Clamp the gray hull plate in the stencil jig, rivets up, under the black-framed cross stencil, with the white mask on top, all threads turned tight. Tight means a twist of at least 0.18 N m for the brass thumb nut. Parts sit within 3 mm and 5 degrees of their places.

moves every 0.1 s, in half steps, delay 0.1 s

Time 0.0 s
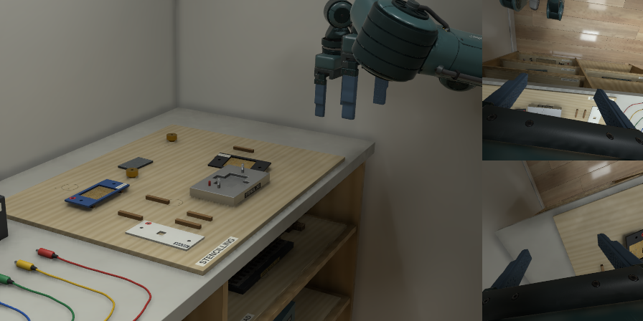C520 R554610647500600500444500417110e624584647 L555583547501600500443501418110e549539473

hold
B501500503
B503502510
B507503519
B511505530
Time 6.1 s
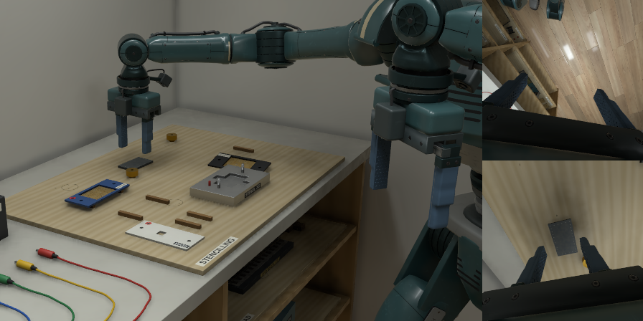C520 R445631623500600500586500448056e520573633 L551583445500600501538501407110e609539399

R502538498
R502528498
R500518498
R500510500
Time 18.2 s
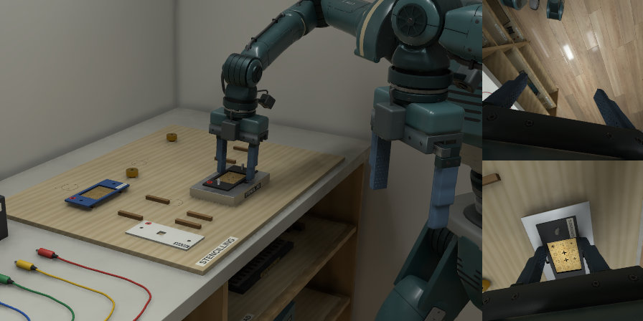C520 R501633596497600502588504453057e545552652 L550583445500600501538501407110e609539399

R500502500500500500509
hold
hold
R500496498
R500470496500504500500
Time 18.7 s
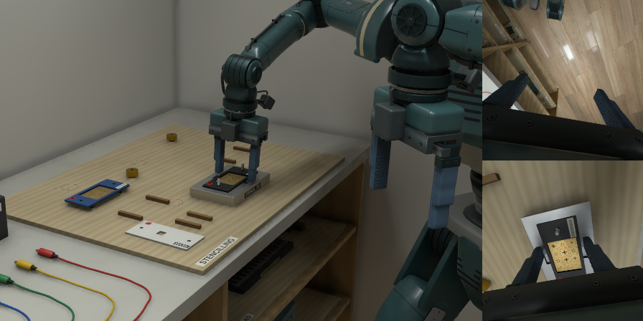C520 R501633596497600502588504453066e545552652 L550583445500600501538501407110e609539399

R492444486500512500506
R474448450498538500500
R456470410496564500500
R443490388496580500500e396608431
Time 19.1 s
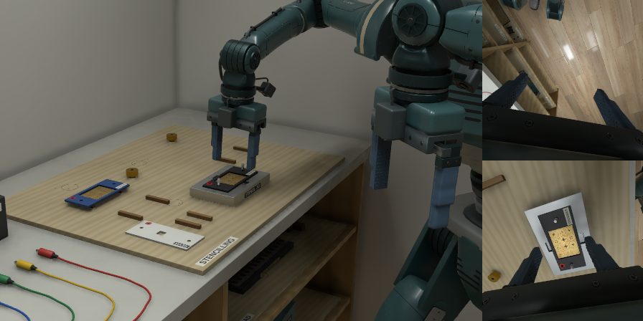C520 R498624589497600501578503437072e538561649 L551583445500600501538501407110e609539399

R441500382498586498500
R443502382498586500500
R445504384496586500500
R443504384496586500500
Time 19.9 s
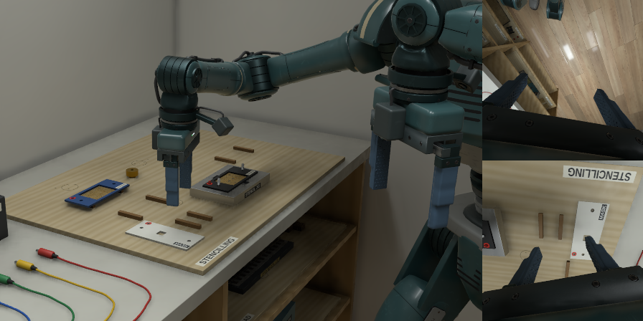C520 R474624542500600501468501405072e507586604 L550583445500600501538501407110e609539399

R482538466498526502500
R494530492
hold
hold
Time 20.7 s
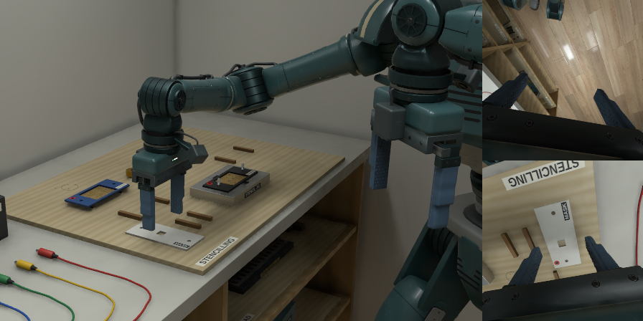C520 R471632535500600500452500412072e507589600 L550583445500600501538501407110e609539399

R504538504
R502530502
R500516500
hold
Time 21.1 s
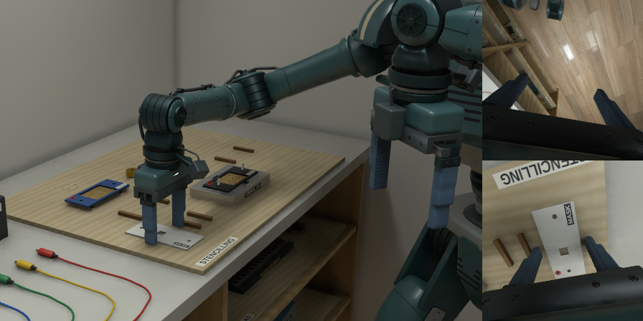C520 R471638535501600500453500412072e508591601 L550583445500600501538501407110e609539399

hold
R500500500500500500479
hold
hold
hold
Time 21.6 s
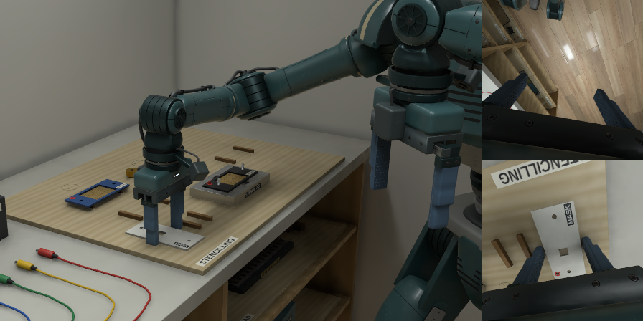C520 R471638535501600500453500412058e508591601 L550583445500600501538501407110e609539399

hold
hold
R500468500
R504440506500494500490
R518430536500470500500
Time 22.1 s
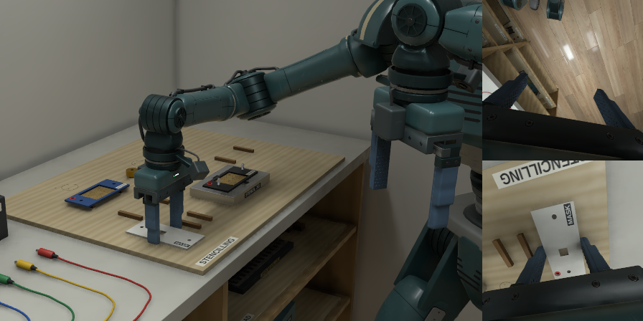C520 R471634536500600500453500412057e507589601 L550583445500600501538501407110e609539399

R536444572500442500500
R546464598500422500500
R553484610500414498500
R555496614502410498500e559454616
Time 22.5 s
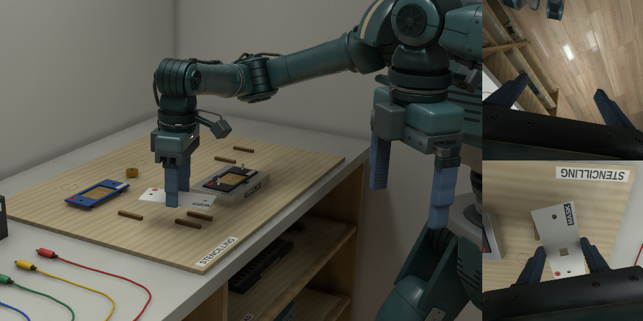C520 R479624551499600500495500400057e513583620 L550583445500600501538501407110e609539399

R557496614502408500500e571444614
R557496614502408500500e581430608
R557496614502410498500
R553500606502414498500
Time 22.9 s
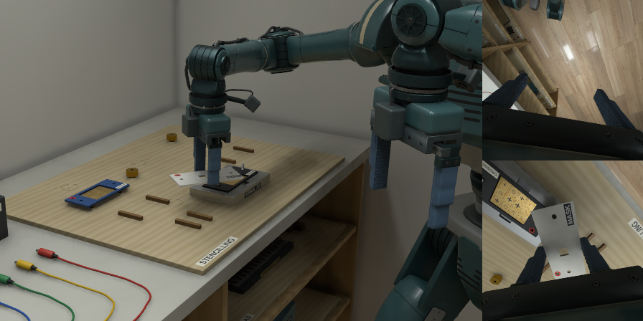C520 R490623575499600500557501418057e530569643 L550583445500600501538501407110e609539399

R546504594500424498500
R530516564500448498500
R516526532502472500500
R504522510
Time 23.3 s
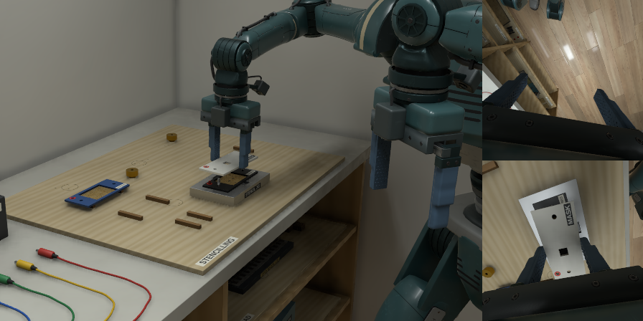C520 R499625591500600500587500451057e542556651 L551583445500600501538501407110e609539399

hold
hold
hold
R500502500
R500504500
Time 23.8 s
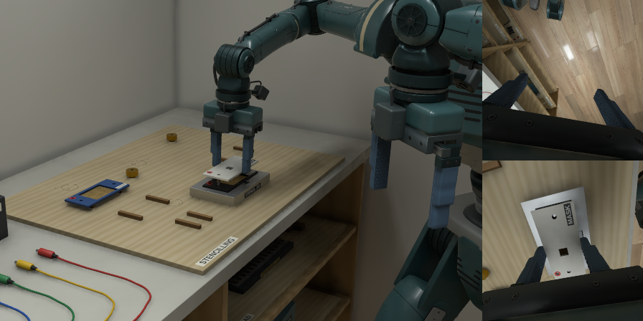C520 R499627592500600501588501453057e542556651 L550583445500600501538501407110e609539399

R500508500500500498500
R500510500
R500512502
R500514502
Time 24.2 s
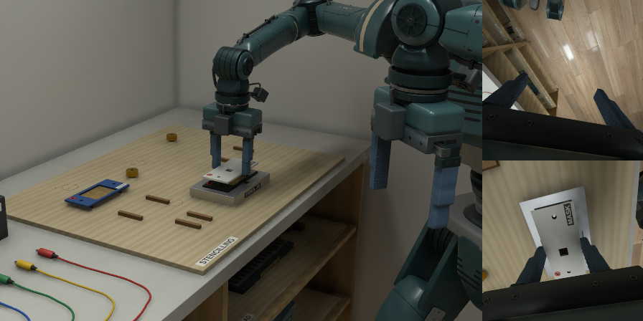C520 R499629592501600501589500453057e542557651 L550583445500600501538501407110e609539399

R500514500
R500510498
R500508500
R500508500
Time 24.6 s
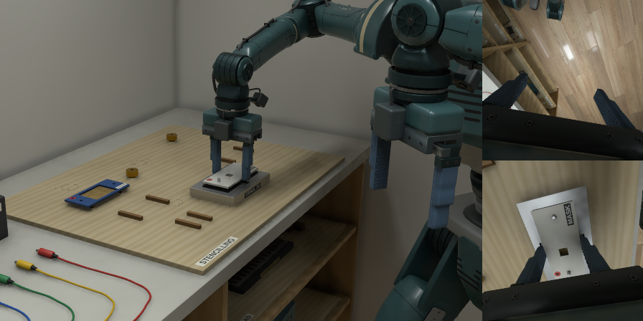C520 R499631592501600501588500453057e541558651 L550583445500600501538501407110e609539399

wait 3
R500500500500500500510
R500500500500500500509
hold
hold
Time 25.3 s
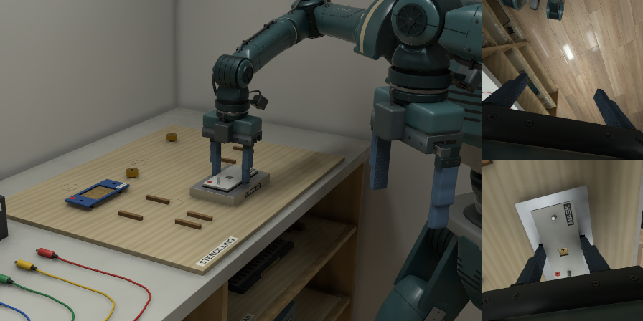C520 R499632592501600501588500453057e541558651 L550583445500600501538501407110e609539399

hold
hold
R500484502
R498454506500498500500
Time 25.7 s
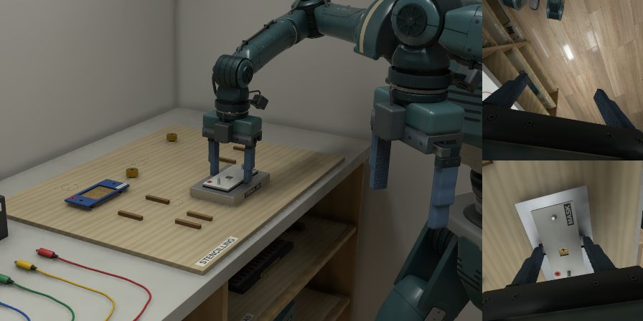C520 R499631592501600501588500453066e541557651 L550583445500600501538501407110e609539399

R484442532500484500474
R464458570500464500500
R451480602500450500500
R445494616500444500500
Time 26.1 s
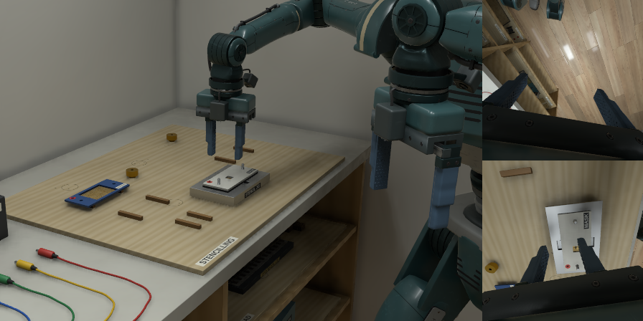C520 R493622605500600501596500474040e547550653 L550583445500600501538501407110e609539399

R445500616500444500500
R443502616500442500500
R443504616502442500500
R445504616502442500500
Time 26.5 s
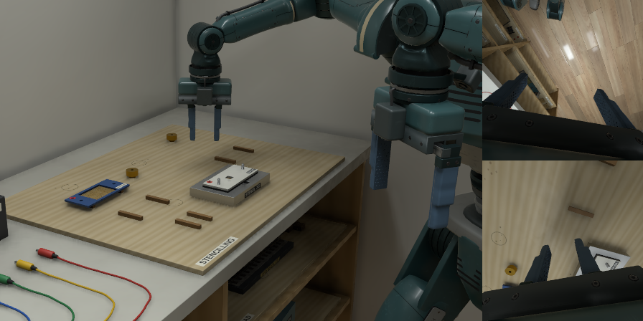C520 R480623629500600500599500514040e549548653 L551583445500600501538501407110e609539399

R445504614500442500500
R445502614500442500500
R443504614502442500500
R445506608502446502500
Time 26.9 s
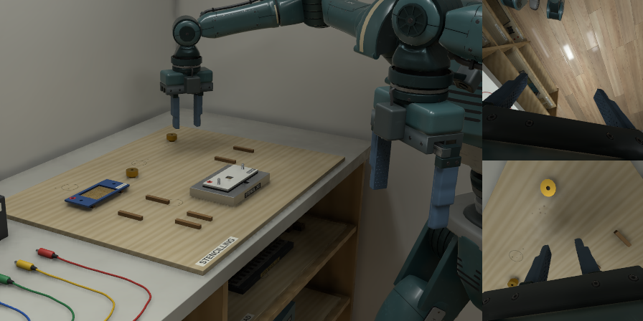C520 R469623653500600500585500552040e543555651 L551583445500600501538501407110e609539399

R456512588500454500500
R470520558502468500500
R484520530502482500500
hold
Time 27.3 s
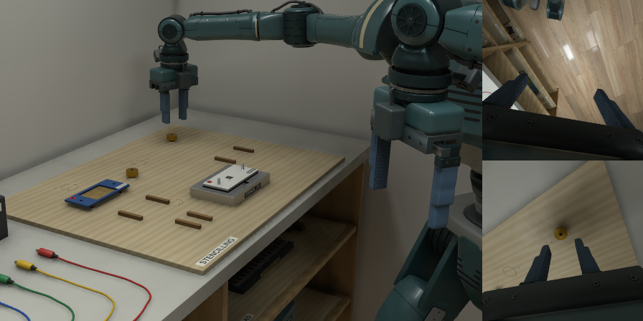C520 R462626667500600499570500571040e534564646 L550583445500600501538501407110e609539399

R498502502
hold
hold
R496518498500500500497
R494536498
